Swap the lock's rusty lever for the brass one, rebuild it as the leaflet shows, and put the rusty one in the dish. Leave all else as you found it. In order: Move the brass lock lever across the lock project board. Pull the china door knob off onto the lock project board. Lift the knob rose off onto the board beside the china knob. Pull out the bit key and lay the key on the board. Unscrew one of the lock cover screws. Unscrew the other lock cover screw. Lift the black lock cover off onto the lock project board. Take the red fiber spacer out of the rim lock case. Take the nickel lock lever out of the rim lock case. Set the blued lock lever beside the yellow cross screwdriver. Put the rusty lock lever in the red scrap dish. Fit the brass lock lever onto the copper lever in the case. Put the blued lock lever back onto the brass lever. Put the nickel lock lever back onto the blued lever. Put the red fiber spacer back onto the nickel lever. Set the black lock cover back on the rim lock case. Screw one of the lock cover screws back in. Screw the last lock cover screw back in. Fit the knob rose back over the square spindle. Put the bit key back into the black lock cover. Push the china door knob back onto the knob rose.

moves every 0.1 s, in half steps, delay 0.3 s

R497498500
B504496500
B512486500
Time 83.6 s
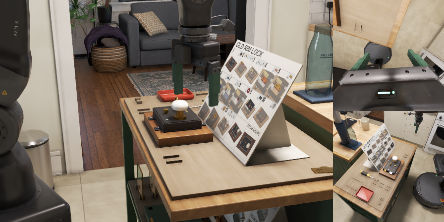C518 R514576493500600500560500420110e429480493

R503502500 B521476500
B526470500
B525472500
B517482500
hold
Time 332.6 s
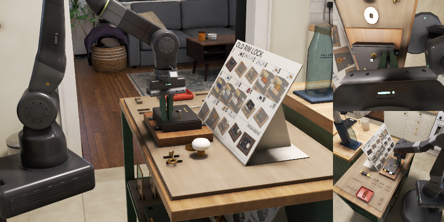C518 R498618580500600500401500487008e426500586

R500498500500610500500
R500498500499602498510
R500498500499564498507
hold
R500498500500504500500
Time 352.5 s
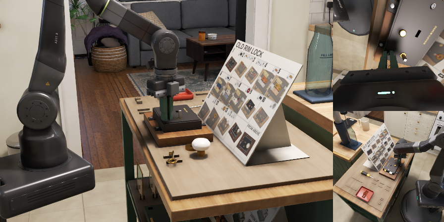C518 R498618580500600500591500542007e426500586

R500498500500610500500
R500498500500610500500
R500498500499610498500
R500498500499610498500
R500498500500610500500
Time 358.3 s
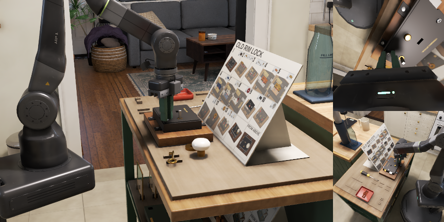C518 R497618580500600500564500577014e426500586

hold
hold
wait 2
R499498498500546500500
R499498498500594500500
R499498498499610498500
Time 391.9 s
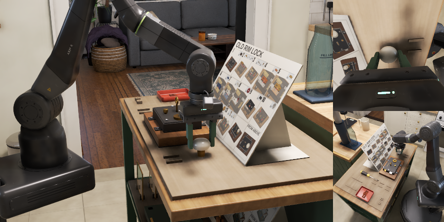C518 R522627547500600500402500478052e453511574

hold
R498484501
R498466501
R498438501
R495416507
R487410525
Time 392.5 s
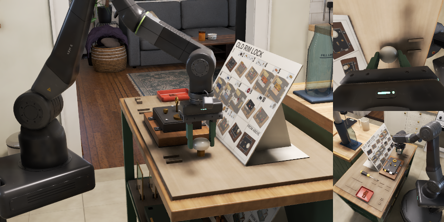C518 R521625547500600500402500478051e452510574

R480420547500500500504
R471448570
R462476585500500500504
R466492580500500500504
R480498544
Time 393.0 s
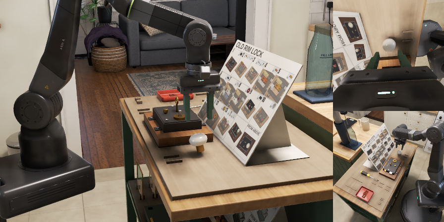C518 R519604554500600500402500478045e438504579

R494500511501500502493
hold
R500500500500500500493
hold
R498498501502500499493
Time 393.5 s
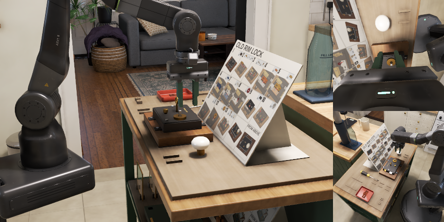C518 R513603567500600500402500478032e432502582

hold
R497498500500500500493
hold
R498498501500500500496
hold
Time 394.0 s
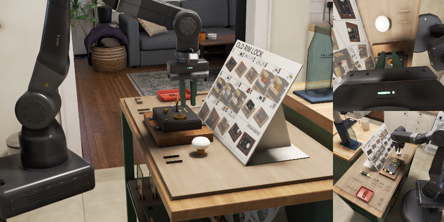C518 R513603567500600500402500478011e432502582

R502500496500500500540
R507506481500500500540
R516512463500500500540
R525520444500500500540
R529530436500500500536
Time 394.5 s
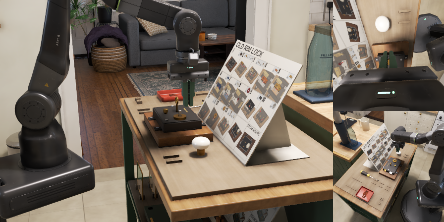C518 R514603566500600500402500478005e433502582

R524544445
R516548460
R508542475
R502530487
hold
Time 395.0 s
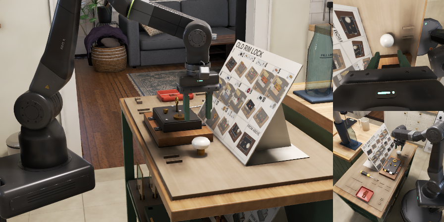C518 R521612552500600501402500478071e445507576

hold
hold
hold
hold
hold
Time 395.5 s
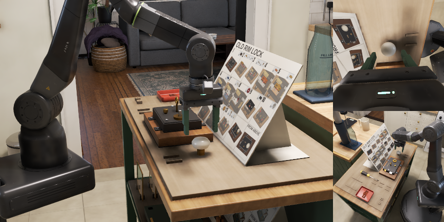C518 R521617549500600500402500478072e448508575

hold
R498516501500496500500
R498532501500492500500
R498538501500492500500
R498534501499492498500
R498526501
R498516501
R497506500500500500500
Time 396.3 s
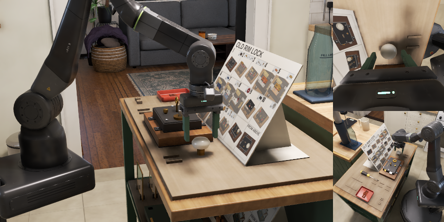C518 R521624549500600500404500473072e452510575

hold
hold
hold
R498498501500500500493
hold
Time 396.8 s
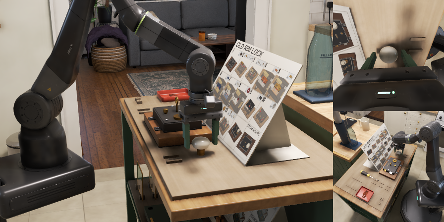C518 R522627549500600500404500472072e453511575

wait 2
R497498500500500500493
hold
R498498501500500500493
hold
R498500501500500500493
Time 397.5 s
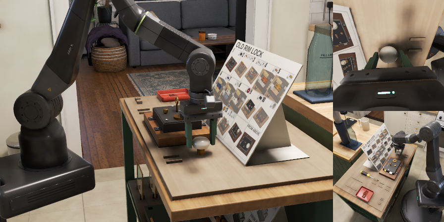C518 R521627549500600500404500472058e453511575

hold
hold
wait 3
R497486500
R498468501
R498440501
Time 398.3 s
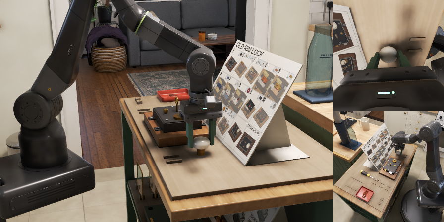C518 R522627549500600500404500472051e453511575

R495418507
R487412522
R480420541500502500500
R473444563500504500500
R464470578500506500500
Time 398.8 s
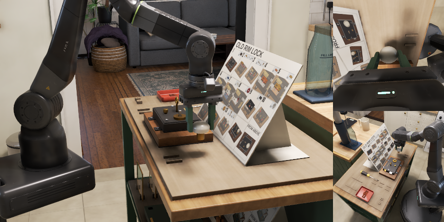C518 R520611551500600500404500472051e444506577

R461488584
R463496582500504500500
R470500566500504500500
R478500542
R489498520
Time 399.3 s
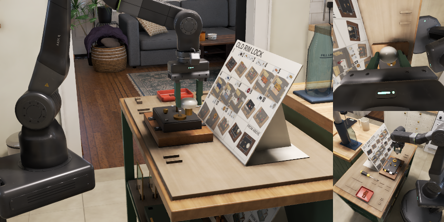C518 R512603572500600499403500476051e431501584

hold
hold
hold
hold
hold
hold
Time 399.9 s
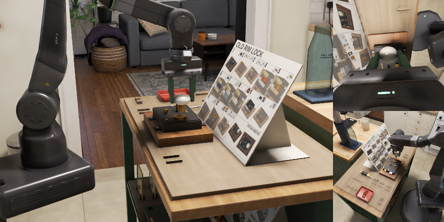C518 R509603577500600499403500477051e428501585

hold
R498498501500502500500
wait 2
R497500515504500505500
R496502530506502510500
R495506531508502512500
R495508525506502510500
R497508515
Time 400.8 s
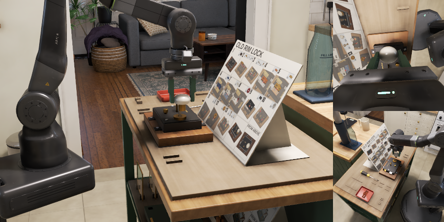C518 R509603580497600501403498478051e430501586

R497506505501500502500
R494504502
R494500502
R494500502
R494500502
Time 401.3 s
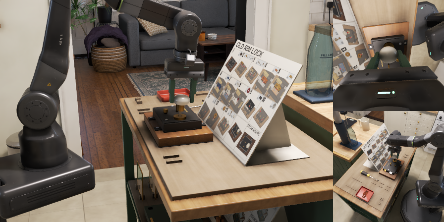C518 R509606584491600505403493479051e433502586

R493502504
R494502502499500498500
R494502502498500494500
R496502501495500491500
R497500500494500490500
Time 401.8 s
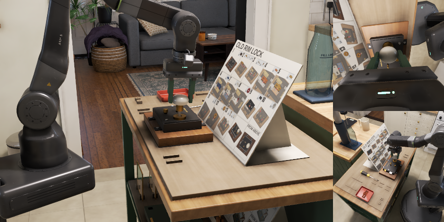C518 R508606585492600505403493479051e432502587

R500500500495500491500
R500500500498500494500
hold
hold
R500506500
